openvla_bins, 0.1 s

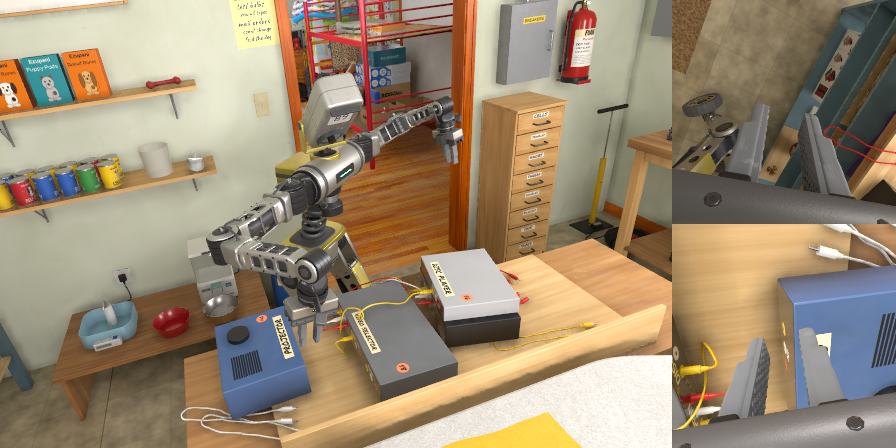R -62 268 1051, -7 87 49, -88 17 -43, 25. L 440 -244 1708, 26 87 42, 51 24 -82, 25. Base. Camera 897, -10 -88 -47

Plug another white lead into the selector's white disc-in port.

124 135 125 132 155 141 57 128 128 128 128 128 128 57 128 128 128
